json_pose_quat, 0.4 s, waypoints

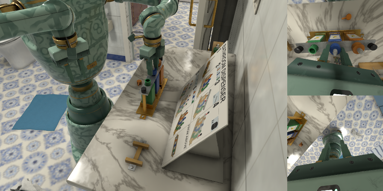R 362 -199 221, 0 0 -100, -19 -98 0, 33. L 473 77 141, 0 0 -100, -9 100 0, 33. Base. Camera 925 -487 638, -50 55 -66, 76 64 -4
{"right": {"position": [0.362, -0.199, 0.221], "rotation": [0.000, -0.995, 0.096, 0.000], "gripper": 0.033}, "left": {"position": [0.473, 0.077, 0.141], "rotation": [0.002, -0.045, 0.999, 0.000], "gripper": 0.033}, "base": [0.000, 0.000, 0.000]}

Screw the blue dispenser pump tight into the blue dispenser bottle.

{"left": {"position": [0.473, 0.076, 0.140], "rotation": [0.000, 0.419, 0.908, 0.004], "gripper": 0.023}}
